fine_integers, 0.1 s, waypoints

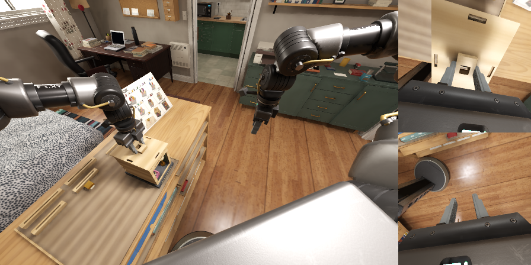R 421 -360 321, 0 0 -100, 76 -65 0, 37. L 553 119 221, 0 0 -100, 76 -64 0, 39. Base. Head -18 48. Camera 125 -25 718, 63 -21 -74, -31 -95 0
42065,-35992,32070,-28515,-13185,-67,3655,55265,11888,22133,28483,13253,7,3912,0,0,0,-3188,8385

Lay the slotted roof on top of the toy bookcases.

42069,-35927,32027,-28424,-13269,-149,3655,55310,11963,20824,28484,13250,10,2944,0,0,-3,-3086,8334
